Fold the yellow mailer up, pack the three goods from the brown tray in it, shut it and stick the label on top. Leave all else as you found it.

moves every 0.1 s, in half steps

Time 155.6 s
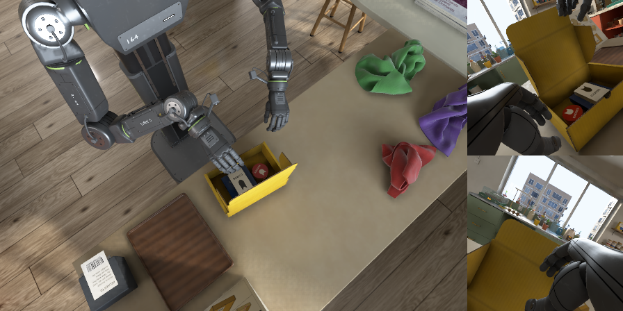C568 R492672318547585476543454423038t513513604i518563605m503564605r489565602l477567592e392679348 L515704360474591469470523593024t512479604i517443605m503442605r490442602l477440592e519664470

R517392451480504486500t500506500i500497500e539476461 L375490428490464506500
R524420432490512493500t501512498i500494499m500496499e554472462 L397498434491468505500
R527446413501520498500t500499500i500501500m500500501e563470466 L423508443494474504500
R526468410508524502500t500497500m500501500e565470472 L458526453
R523482422510524503500e557472479 L485540462
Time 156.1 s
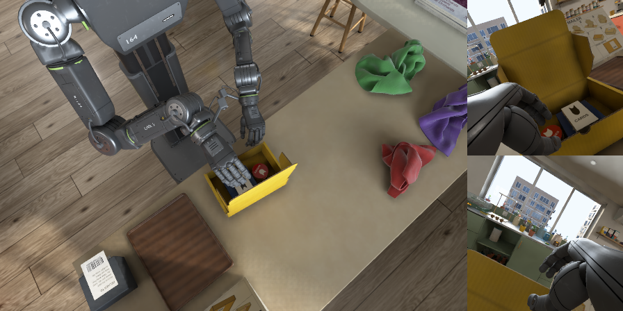C568 R497659305548582468535449421033t513517604i518562605m503563605r489564602l477566592e402673340 L499704348477589461453525585024t512479604i517443605m503442605r490442602l477440592e494681460

R514490449 L499534475
R508494475504510502500
hold
hold
hold
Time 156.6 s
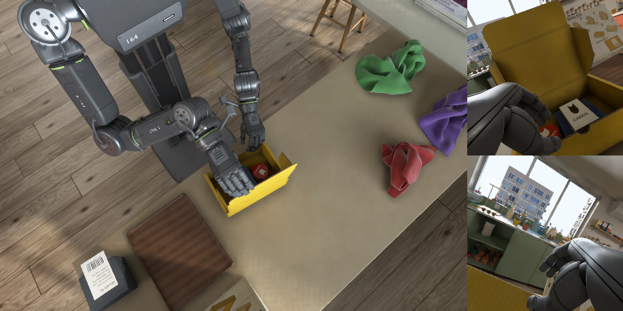C568 R499658298544584468529452417036t513516604i518564605m503564605r489564602l477566592e407671339 L499709345477589460453525584024t512479604i517443605m503442605r490442602l477440592e493682457

R497500501 L500500500500498500500
hold
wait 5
R497498501
hold
R497498501
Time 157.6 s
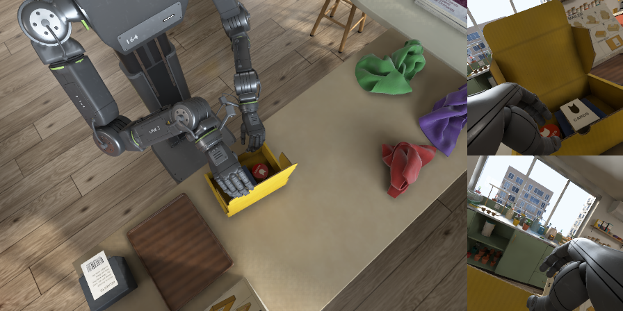C568 R498658298544584468529452417036t513516604i518564605m503564605r489564602l477566592e407671339 L499709345478589460452525584024t512479604i517443605m503442605r490442602l477440592e492682457

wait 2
R502522496507498504500t500504500i500495500m500496500r500494500l500496500 L499524502
R504544493514496507500 L500550500
R505560489520496510500i500495500m500496500r500494500l500495500 L500570500
R505562489520496510500t500503500i500496500m500496500r500496500l500495500 L500570500
R504544493514498507500t500503500i500497500m500496500 L499550502
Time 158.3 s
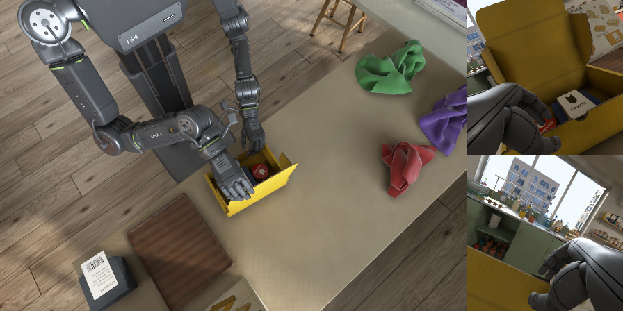C568 R499664297541587475533460415027t513519604i518558605m503560605r489558602l477561592e407671339 L500716344477589460452525584024t512479604i517443605m503442605r490442602l477440592e491682456

R502524496
Rt500503500i500498500m500499500
Rt501513497i500492498m500497499r500495500l500495500 Lt500497500i500501500m500503500r500504500l500503500
Rt499503500i500496500m500496500r500494500 Lt500495500i500504500m500505500r500506500l500505500
Rt499502501i500497501r500494500l500495500 Lt500495500r500506500l500505500
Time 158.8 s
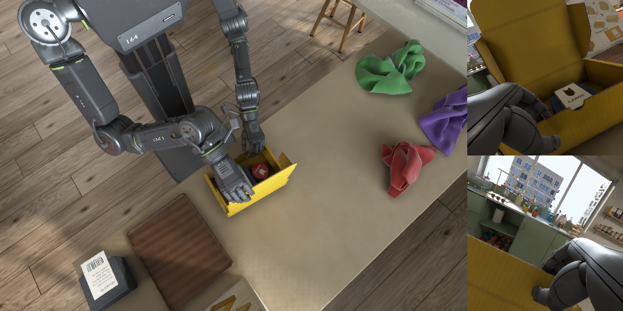C568 R500669296540589479534465413011t513529603i518551604m503554604r489552603l477555592e407671339 L500721345478589460452525584020t513477604i517444605m503445605r490446603l477443592e491683456

Rt499499502i500498501m500497501r500494500l500495500 Lt500496500i500504500m500505500r500506500l500506500
Rt500502501i500495500m500496501r500494500l500495500 Lt500496500i500504500m500505500r500506500l500506500
Rt500505500i500494500m500495500r500494500l500494500 Lt500496500i500504500m500505500r500506500l500506500
Rt500506500i500494500m500495500r500495499l500494500 Lt500496500i500504500m500505500r500506499l500506500
Rt500501500i500495500m500494500l500500499 Lt500496500i500504500m500505500r500505499l500506500
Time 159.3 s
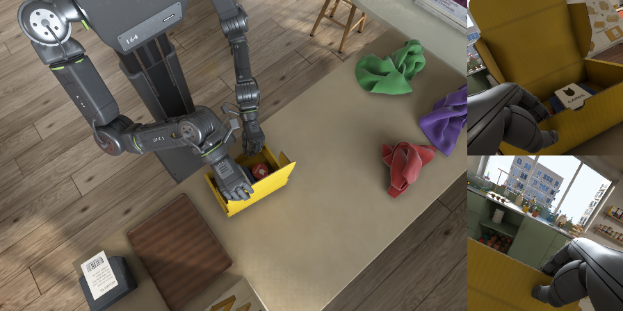C568 R500669296540589479534465413006t512528605i518545606m503548605r489544603l476548592e407671339 L500721345478589460452525584007t513471604i517450605m503452605r490454603l477452592e491683456

Rt500501499m500495500r500499499 Lt500496500i500504500m500505500r500501499
Rt501512496i499495498m500498499r501498499l501498499 Lt500496500i500504500m500500499
Rt503530487i498485493m500495496r501497499l500499500 Lt500495500i500505500
Rt506543474i498478487m501492494r501495498 Lt500499499i500502500m500502499l501502499
Rt507545469i497478486m501491494r501493497l501497499 Lt502482492i500509496m500507498r500502499
